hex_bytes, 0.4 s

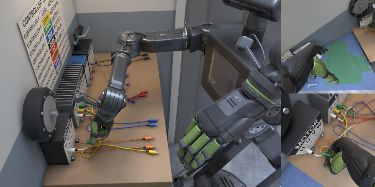R -194 715 606, -31 80 -52, -19 48 86, 1, tips 18 34 106, 19 56 108, 7 45 62, -10 43 56, -22 42 51. L 128 403 331, 0 100 0, 96 0 26, 96, tips 15 12 123, 21 -106 124, 4 -106 125, -13 -107 122, -28 -104 102. Base. Camera 1634, -1 63 78, 100 2 0

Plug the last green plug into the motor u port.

9328B08F37BE949A4BFFF7ED78984D7E885F84C8008037F18058057F47FA8117F1800800800800800800000800800800800800800800800800800800800800800800800800800
